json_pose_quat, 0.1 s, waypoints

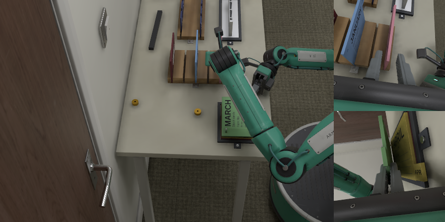R 456 73 51, 50 84 -20, -1 -22 -97, 5. L 550 -42 145, 0 -73 -68, -100 1 -1, 26. Base. Camera 606 1165 1345, 8 -62 -78, -100 -6 -5
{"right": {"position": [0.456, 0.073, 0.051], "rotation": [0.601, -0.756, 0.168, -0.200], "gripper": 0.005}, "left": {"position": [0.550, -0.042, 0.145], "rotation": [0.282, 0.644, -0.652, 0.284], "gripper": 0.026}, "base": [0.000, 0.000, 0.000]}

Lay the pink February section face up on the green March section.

{"right": {"position": [0.456, 0.072, 0.051], "rotation": [0.600, -0.756, 0.168, -0.200], "gripper": 0.016}, "left": {"position": [0.550, -0.043, 0.144], "rotation": [0.281, 0.647, -0.650, 0.282]}}
